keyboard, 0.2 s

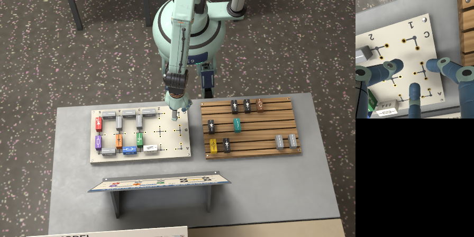R -15 1596 872, -1 100 1, 74 1 -67, 38, tips 0 -27 146, 24 14 146, -23 14 146. Base. Camera 2478, -1 89 46, 100 1 0

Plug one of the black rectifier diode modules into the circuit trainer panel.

> d36 s7 e14
